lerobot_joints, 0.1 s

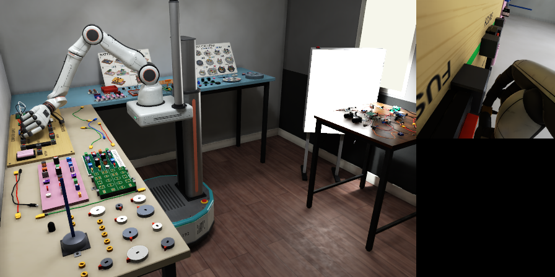R joints 11 44 107 -50 -71 -23, 769 69 890, 90 13 -41, -11 99 8, 0, tips 24 51 153, 27 81 157, 9 64 89, -14 61 79, -31 59 72. Torso joints 529. Base. Camera 618 1889 1516, -41 -83 -39, -89 45 -2
{"j1.pos": 10.9, "j2.pos": 43.8, "j3.pos": 106.7, "j4.pos": -49.7, "j5.pos": -70.8, "j6.pos": -22.9, "grip.pos": 0, "thumb_x.pos": 24.3, "thumb_y.pos": 51.2, "thumb_z.pos": 153.1, "index_x.pos": 26.5, "index_y.pos": 81.4, "index_z.pos": 156.6, "middle_x.pos": 9.1, "middle_y.pos": 64.4, "middle_z.pos": 88.7, "ring_x.pos": -14.3, "ring_y.pos": 60.9, "ring_z.pos": 79.4, "little_x.pos": -31.1, "little_y.pos": 59.1, "little_z.pos": 72.4, "t1.pos": 528.6, "forward.pos": 0.0, "left.pos": 0.0, "turn_left.pos": 0.0}

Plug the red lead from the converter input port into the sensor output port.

{"j1.pos": 11.0, "j2.pos": 43.9, "j3.pos": 106.6, "j4.pos": -49.8, "j5.pos": -70.8, "j6.pos": -22.8, "grip.pos": 0, "thumb_x.pos": 25.4, "thumb_y.pos": 54.8, "thumb_z.pos": 151.6, "index_x.pos": 27.0, "index_y.pos": 76.5, "index_z.pos": 154.6, "middle_x.pos": 9.1, "middle_y.pos": 64.4, "middle_z.pos": 88.6, "ring_x.pos": -14.5, "ring_y.pos": 61.2, "ring_z.pos": 78.7, "little_x.pos": -30.3, "little_y.pos": 58.7, "little_z.pos": 72.8, "t1.pos": 528.3, "forward.pos": 0.0, "left.pos": 0.1, "turn_left.pos": 0.0}
